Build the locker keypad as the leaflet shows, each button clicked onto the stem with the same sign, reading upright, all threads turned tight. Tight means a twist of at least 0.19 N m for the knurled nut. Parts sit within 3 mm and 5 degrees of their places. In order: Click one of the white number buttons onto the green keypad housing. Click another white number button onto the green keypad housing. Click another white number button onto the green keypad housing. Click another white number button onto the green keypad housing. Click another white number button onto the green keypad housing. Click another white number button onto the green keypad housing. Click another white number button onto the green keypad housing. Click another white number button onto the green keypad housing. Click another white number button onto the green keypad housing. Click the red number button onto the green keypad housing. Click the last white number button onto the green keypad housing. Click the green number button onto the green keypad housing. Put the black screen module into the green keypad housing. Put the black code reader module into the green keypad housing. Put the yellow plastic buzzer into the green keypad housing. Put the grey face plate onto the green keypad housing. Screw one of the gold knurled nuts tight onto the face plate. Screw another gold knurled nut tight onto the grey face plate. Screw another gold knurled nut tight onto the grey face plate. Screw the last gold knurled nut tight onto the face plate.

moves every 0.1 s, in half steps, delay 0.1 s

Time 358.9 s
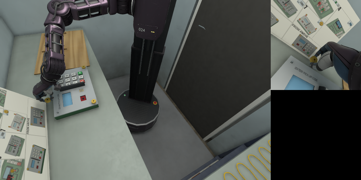C550 R405637337500600500408500462011t513524604i512557605m506537556r492535550l482534545e420564408

B505507517
hold
hold
hold
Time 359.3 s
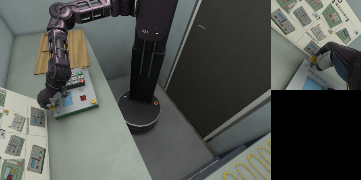C550 R410637332500600500409500459011t513524604i512557605m506537556r492535550l482534545e423564403

hold
Rt500506499i501493499
hold
hold
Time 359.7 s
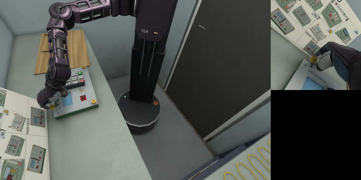C550 R410637332500600500409500459011t513523605i512557606m506537556r492535550l482534545e423564403

hold
R502500501
R504516505
R504534507
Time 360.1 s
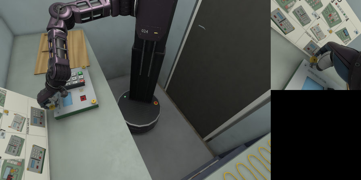C550 R410638332500600500409500459011t513523605i512556606m506537556r492535550l482534545e423565403

R502542508
R501540504
R502528501
R502516501
